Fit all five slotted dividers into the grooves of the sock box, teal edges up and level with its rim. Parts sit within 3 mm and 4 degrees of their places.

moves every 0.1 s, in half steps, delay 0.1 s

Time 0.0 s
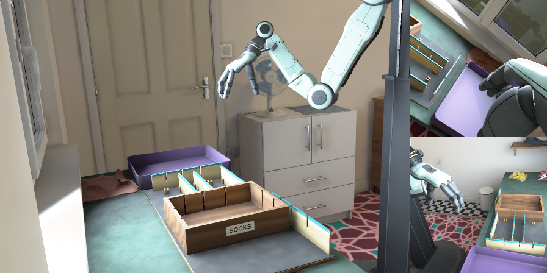C514 R534553634500600500405500468115t519487648i527625649m505626650r484626645e611559618

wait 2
Ri501500500m501500500r500488501
Ri502500500m502500500r500451492
Ri503500500m502500500r502430465
Rm502500500r503441438
Rr504473445
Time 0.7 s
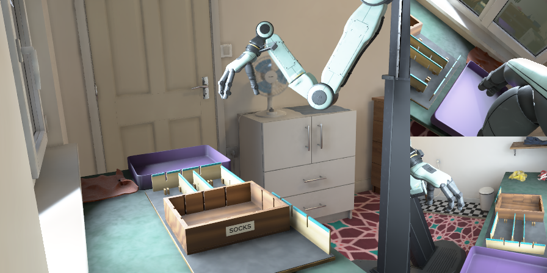C514 R534553634500600500405500468115t519487648i529625649m507626650r483591643e611559618

hold
Rr500500491
Ri500499500
R499502499500498503500t500504501i500494501m500496500
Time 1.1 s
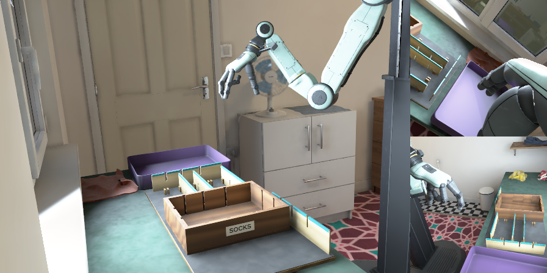C514 R534553634500600500405500468115t519487647i530625649m508626650r487548580e611559618

R496506493500492508500t500507501i500491501m500493500
R491512489502486516500t500510501i500489500m500490500
R488518486505482521500t500510500i500490500m500489500
R488520483505480524500t500510500i500490500m500489500
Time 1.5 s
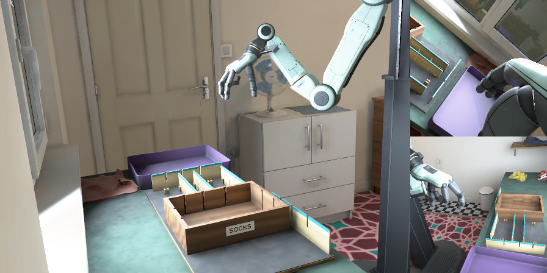C514 R533554633496600500407496464107t520493649i530617650m508620650r487548580e613560617

R487520482505478524500t500510500i500490500m500489500
R484522482505476524500t500511500i500489500m500490500
R484526482506476523500t500511500i500489500m500489500
R483526481506476520500t500511500i500489500m500489500
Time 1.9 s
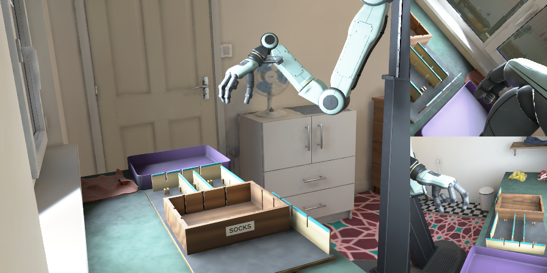C514 R529559630478597502416482449080t520505649i530603650m508606650r487548580e621563613

R481526479506474520500t500510500i500489500m500489500
R480528478506472517500t500510500i500489500m500489500
R477530478506470511500t500509500i500489500m500489500
R473530477504468507500t500509500i500489500m500489500
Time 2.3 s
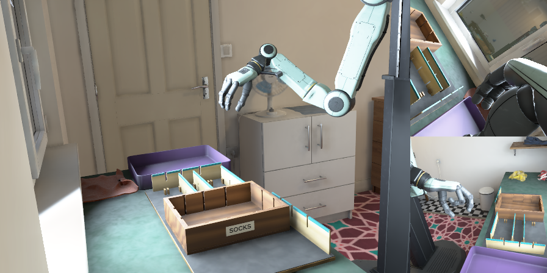C514 R524565624462592500434473430050t520520649i530587650m508591650r487548580e624565610

R471530475504468501500t500510500i500494500m500489500
R473530477504468498500t500510500i500494500m500495500
R471528478503468494500t500510500i500496500m500495500
R471528478503468491500t500501499m500498499
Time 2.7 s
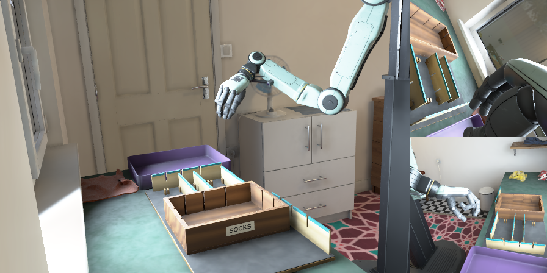C514 R517572619460592494454474415027t520532649i530577650m508578650r487548580e617562613

R471528478503468491500t500505499i500495499m500494499r500500498
R473526477504468493500t500502500i500499500m500498500r499500500
R473526477503468494500t500502500i500499500m501500500r499500500
R473528477503468497500t500507498i500497499m500498499r500500498
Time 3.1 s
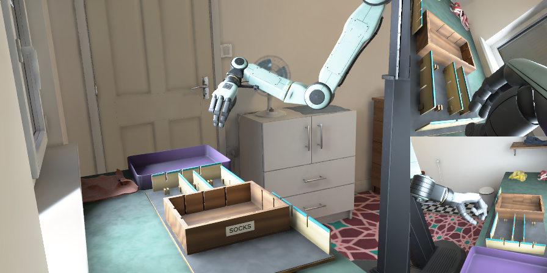C514 R512578614468594487473478406017t520537648i530572650m508574649r487548579e605557616

R471528478503470500500t500499500i500501500m500501500r501500501
R473528477503470503500t500499501m500500501
R474528475504468507500m500501501r500500502
R475530476506470514500
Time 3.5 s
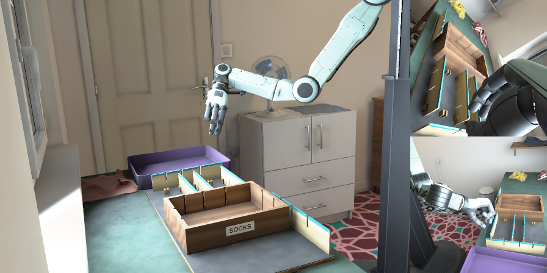C514 R505585608473595481499481402015t520539648i530573650m508574649r487548579e594550617

R477530478506472517500
R480532478506474520500
R480534481508476521500
R483544481508478521500
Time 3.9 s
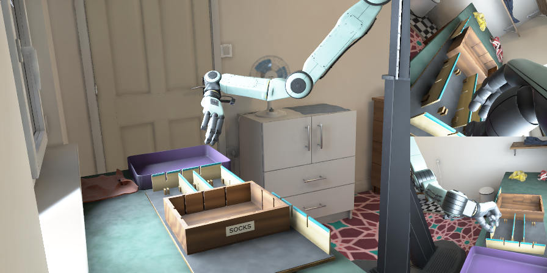C514 R499592603466592479524486404016t520538649i530573650m508574650r487548580e588546616

R483554483506482520500
R487550488505486515500
R493536493503492508500
R499520499502498504500
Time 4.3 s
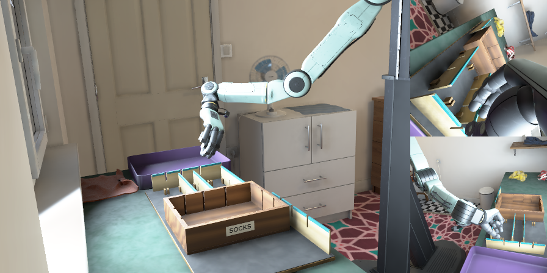C514 R496602599458588477538494408016t520538649i530573650m508574650r487548580e586544614

hold
hold
R500500500
hold
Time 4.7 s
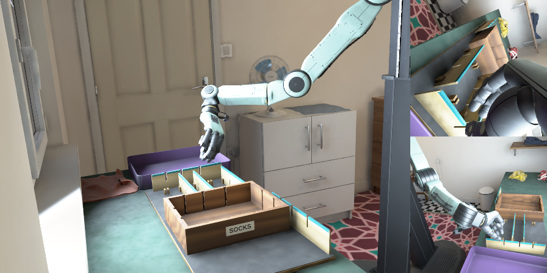C514 R495606599455586477540496409016t520538649i530573650m508574650r487548580e586545614

R499506499
R499514499
R500526500
R500536500
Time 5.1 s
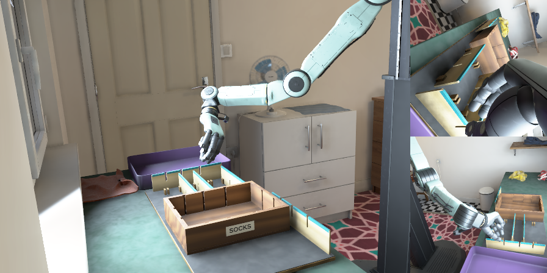C514 R495607598455586477540496409016t520538649i530573650m508574650r487548580e585544614

R500536500
R501530501
R501518501
R500506500
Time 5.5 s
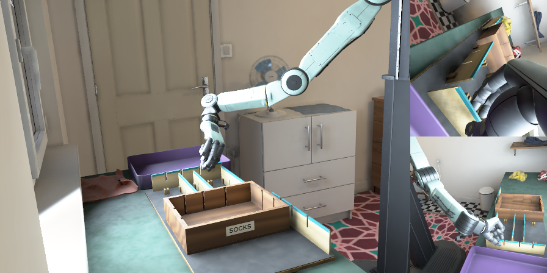C514 R495615598456587477540496409016t520538649i530573650m508574650r487548580e583542614

hold
Rt500502500
Rt500505500i500496500m500496500
Rt500506500i500495500m500495500
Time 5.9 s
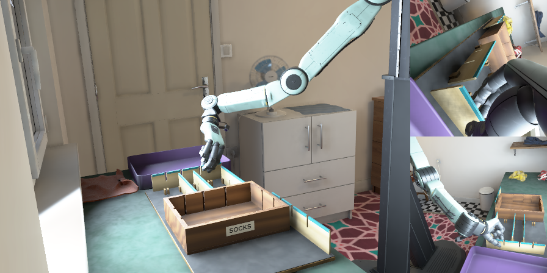C514 R495616598455586477540496409016t520539649i530573650m508574650r487548580e583542614

Rt500506500i500495500m500495500
Rt500505500i500495500m500495500
Rt500505500i500495500m500495500
Rt500505500i500494500m500495500
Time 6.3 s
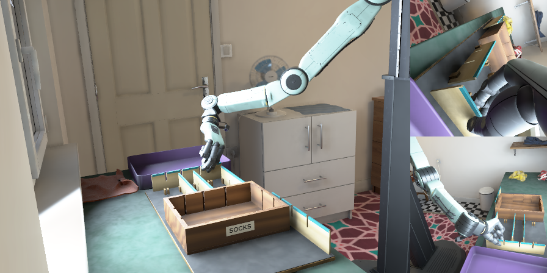C514 R495616598455586477540496409003t520546649i530567650m508567650r487548580e583542614

R500494500t500503499i500498499m500499499
R500486500t500509497i499496498m500497498r500500498
R500476500t501515494i499495497m499495496r500500496
R500466500t501515494i499493497m499493496
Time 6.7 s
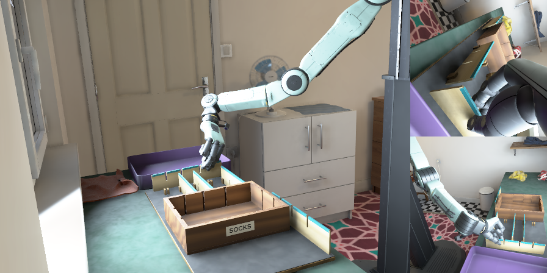C514 R495614598455587477540496408000t520547649i531566650m508566650r487548579e584543614

R500472500t501515495m499492497r500500496
R501488499i498492498r500500497
Rr500500497
Rr500501497
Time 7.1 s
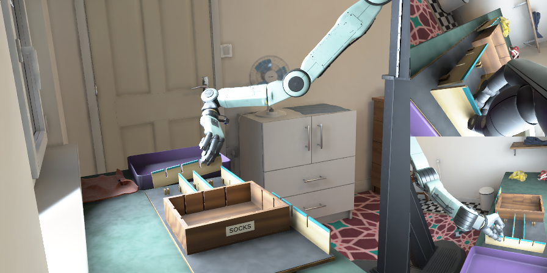C514 R495609598455587477540496408000t520547649i531565650m508566650r487548574e585544614

hold
R500488500r500501497
R500470500
R501450499r500501497
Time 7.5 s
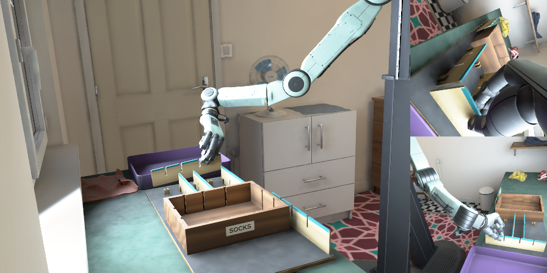C514 R495607598455587477540496408000t520547649i531565650m508566650r486550571e585544614

R503432494
R508432472499500501500
R519450440t502515494r500501499
R528470416497502500500
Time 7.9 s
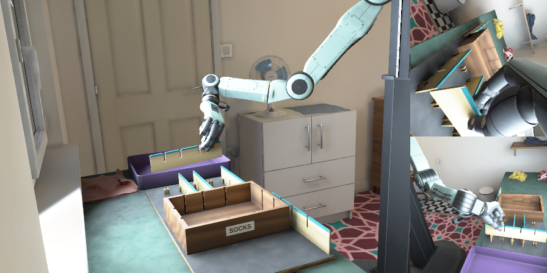C514 R496595596455586477540497408000t520547649i531565650m508565650r486550568e588547612

R530486405497502503500
R532496400497500503500
R535500400496500502500
R535500400496502502500
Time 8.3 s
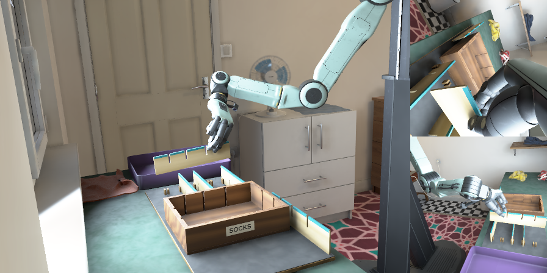C514 R502590576454586477539496408000t520547648i531565650m508565650r486551568e596554603

R533500399497502503500
R533500399496500504500
R533500399
R533500399497502503500
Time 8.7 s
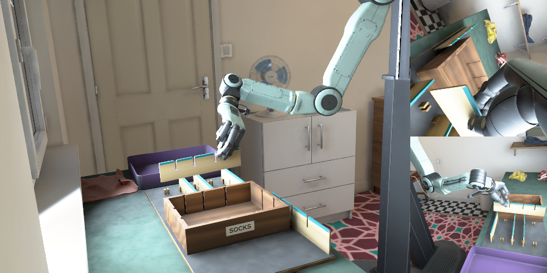C514 R511590550452584476538495407000t520547648i531565650m508565650r486551568e606559594

R535502400496502504500
R533504405
R531506410496500502500
R527512423496500502500
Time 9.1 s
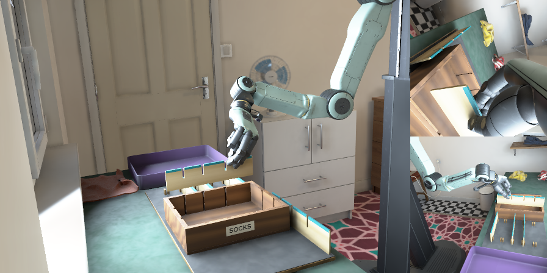C514 R518591528450583476537495407000t520547648i531565650m508565650r486551568e613562587

R521520437497500503500
R512524459
R507520481
R503514497
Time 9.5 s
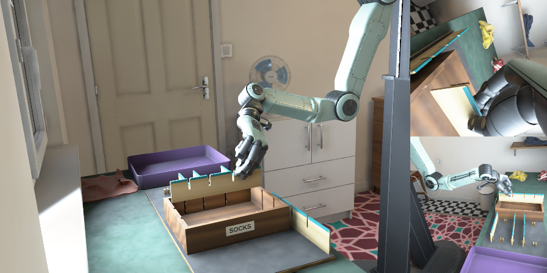C514 R522595516449582475536494407000t520547648i531565650m508565650r486551568e616563583

R500506500
hold
hold
hold
R500498500499498501500
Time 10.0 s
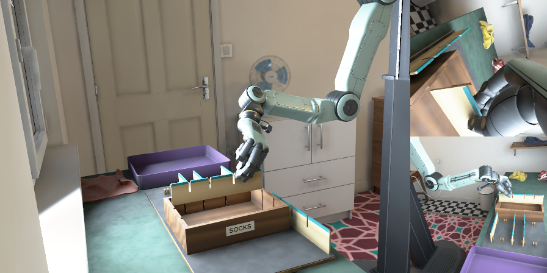C514 R522597516449582474536494407000t520547648i531565650m508565650r486551568e617563583

R501498501496498502500
R501504501496498502500
R501508501
R501510501
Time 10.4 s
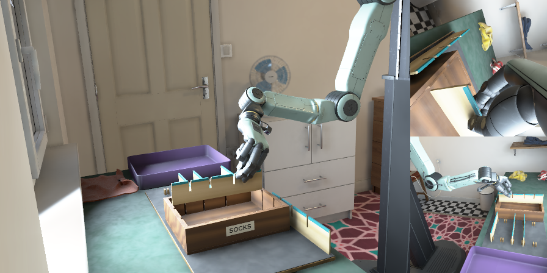C514 R522597516448581472538492408000t520547648i531565650m508565650r486551568e617564584

R504510501
R504512501
R504512501
R501514501501500499500
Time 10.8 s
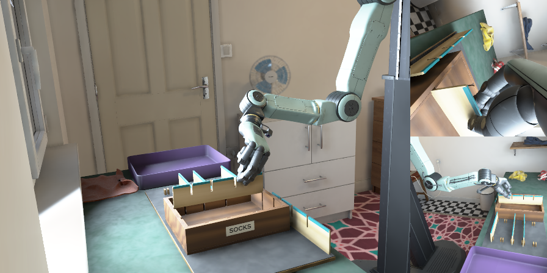C514 R523600516448581472538492408000t520547648i531565650m508565650r486551568e618564584

R497514500t502514496i498492497m500493496
R499508499501500499500
R500502500
hold
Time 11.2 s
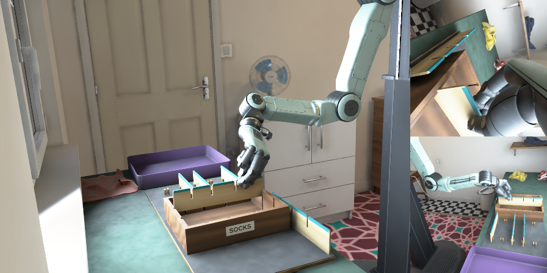C514 R523602516449582473538492408000t520547649i530565650m508565650r486551568e618564584

hold
R500510500
R500520500
R500526500
R500530500500500500500
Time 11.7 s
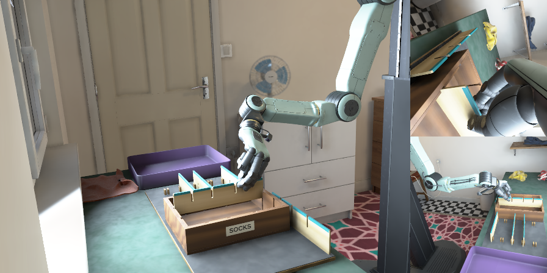C514 R523604516450582473538492408000t520547649i530565650m509565650r486551568e618564584

R500530500
R500528500
R500524500
R500520500
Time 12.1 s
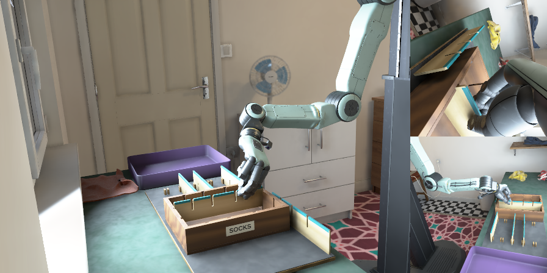C514 R523610516450582473538492408000t520547649i530565650m509565650r486551568e618564584

R500512500
R500506500t502511497i499494498m499495498
Rt501504499i500498499m500498499
R500500500t500499500i500501500m500501500
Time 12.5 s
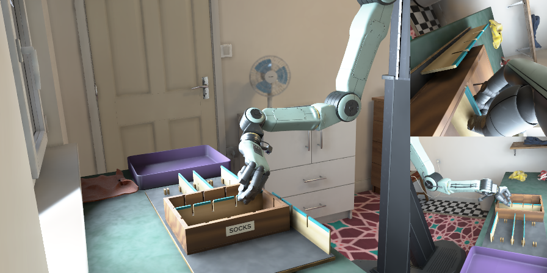C514 R523614516450582472538492408000t520547649i530565650m508565650r486551568e618564584

R500498500
Rt500499500i500501500m500501500
Ri500501500m500501500
R500498500t500497500i500503500m500503500
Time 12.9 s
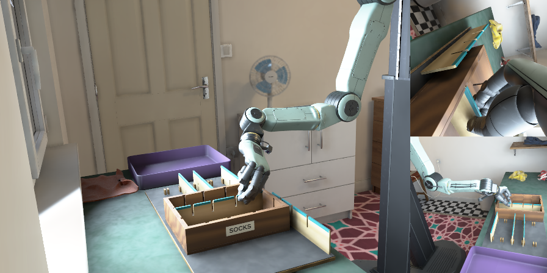C514 R523614516450582473538492408003t520545649i530567651m508567650r486551568e618564584

Rt500494500i500506500m500506500r500499503
Ri500507500m500506500r500498507
Rr500497508
Ri500502500r500498508
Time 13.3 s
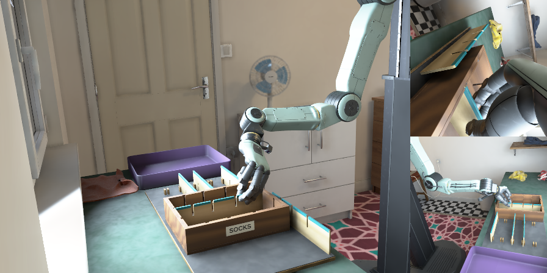C514 R523614516450582473538492408015t519539649i530573650m509573650r487550573e618564584

hold
R501500501t500500499r500500503 B501500500
R507500504 B504500500
R513500504 B507500500
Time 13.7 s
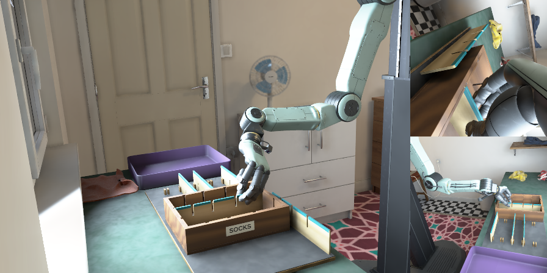C514 R523614516450582473538492408016t520539649i530574650m509574650r487548579e618564584

R517502505 B509500500
R521502507 B511500500
R523500508 B513500500
R526500508 B514500500
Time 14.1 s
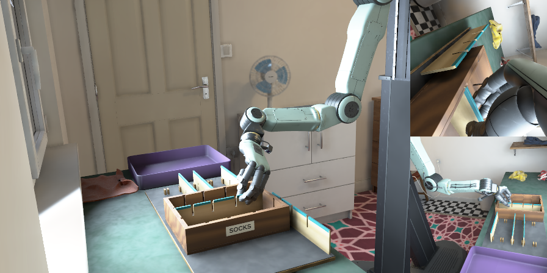C514 R523614516450582473538492408016t520539648i530574650m509574650r487548579e618565584

R526502508r500500501 B513500500
R521500507 B512500500
R519500507 B511500499
R516500507 B509500499
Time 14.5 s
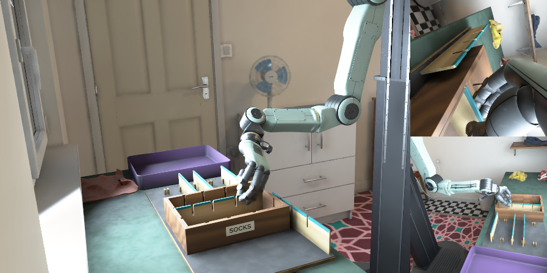C514 R523614516449582473538492408016t520539648i530574650m509574650r487548580e618567584

R510500504 B505500500
R504498501 B502500500
R503498500
R503500500
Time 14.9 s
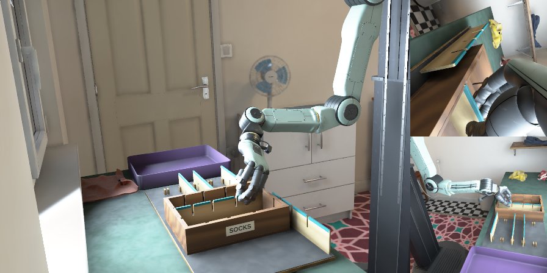C514 R522614516450582473538492408016t520539648i530574650m509574650r487548580e618567584

hold
hold
R500484500
R501464499
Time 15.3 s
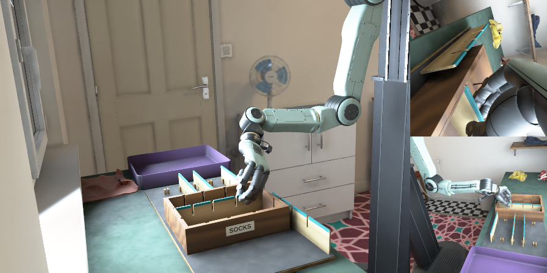C514 R523613516450582473538492408016t520539648i530574650m509574650r487548580e618567584

R506448494500506497500
R511442486498514493500
R519458474500522489500
R526478467500528486500
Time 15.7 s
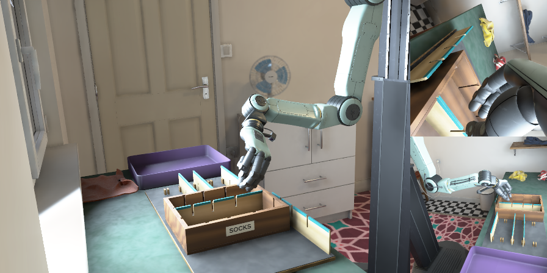C514 R524602514451584476530491405016t520539648i530574650m509574650r487548580e619567584

R529490464498532487500
R532494464498534487500
R532496464500534489500
R529498464500532489500
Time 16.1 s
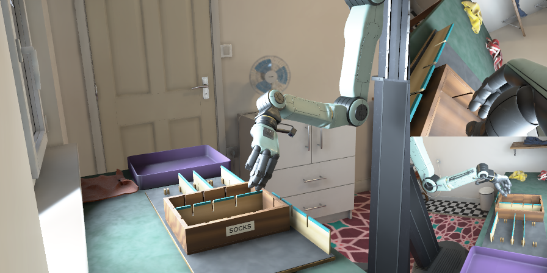C514 R531600507455589488504489401016t520539648i530574650m509574650r487548580e624568583

R529500464498532490500
R529500464500534492500
R530500465501534493500
R530498465503534494500
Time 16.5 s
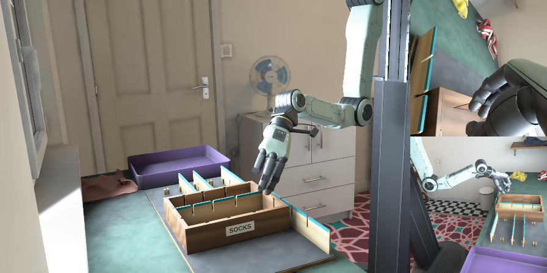C514 R538600499461592500477490403016t520539648i530574650m509574650r487548580e628569583

R529498464503536494500
R529500464501536496500
R529500464503534497500
R529500464504534498500
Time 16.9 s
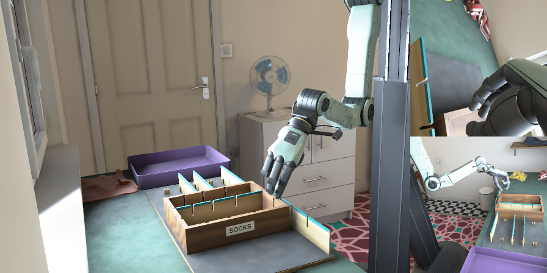C514 R545600492466593512451493413016t520539648i530574650m509574650r487548580e628568579

R529500464504534498500
R529498461504534498500
R529500464506536500500
R529502464506536503500
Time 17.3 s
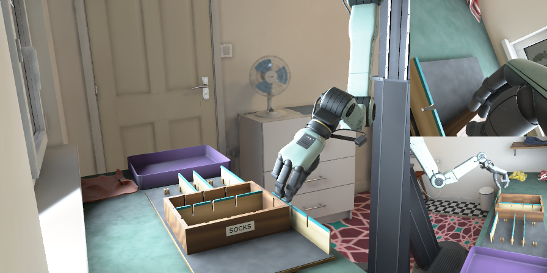C514 R551600485471593522432496427016t520539648i530574650m509574650r487548580e626567570

R529502464507534504500
R529502464507534504500
R529510464507534504500
R528516465509532505500
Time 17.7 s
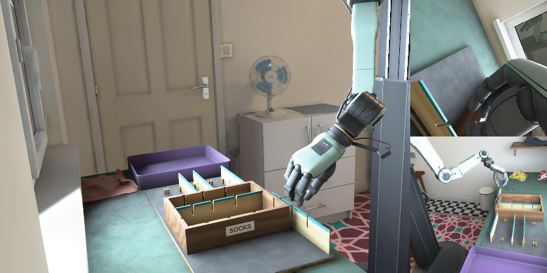C514 R558601477477590536413497451016t520539648i530574650m509574650r487548580e625563556

R521520476507522504500
R511522486503512503500
R504514496
hold
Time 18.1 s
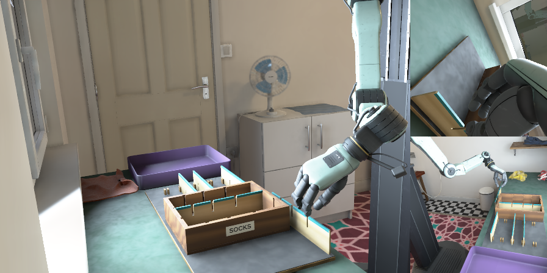C514 R562605472480588543407496464016t520539648i530574650m509574650r487548580e625558545

hold
R500512500
R500524500
R501534501
